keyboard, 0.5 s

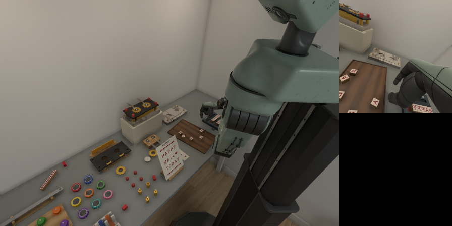R 292 817 1005, -17 98 -7, -51 -3 86, 14, tips 20 33 149, 20 80 150, 8 52 89, -13 48 80. Base. Camera 931, 3 62 79, 100 -5 0

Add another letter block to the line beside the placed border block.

> a95 f16 s81 k5 e14 j10
